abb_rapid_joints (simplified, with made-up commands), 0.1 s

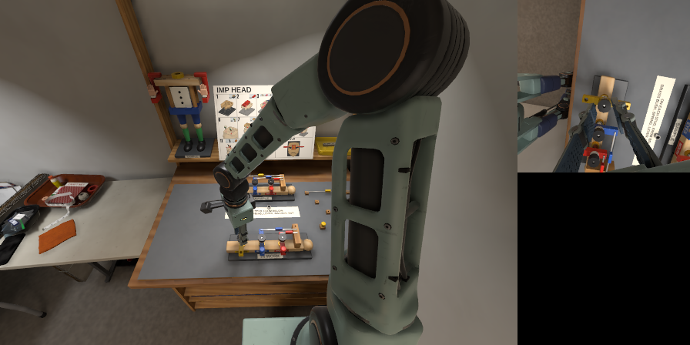R joints 2 23 37 129 -24 35 -63, 342 186 991, -1 0 -100, 90 43 -1, 33. Torso joints 445. Base. Camera 3 133 1587, 73 -2 -68, -2 -100 0
MoveAbsJ [1.7,23.1,36.7,128.7,-23.8,35.3,-62.8], v10, fine, tool0;
g_MoveTo 33.0;
Set_torso [445.5];
Set_base [0.0,0.0,0.0];

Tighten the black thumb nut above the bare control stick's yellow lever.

MoveAbsJ [7.9,25.9,44.3,128.7,-31.0,36.7,-85.8], v400, fine, tool0;
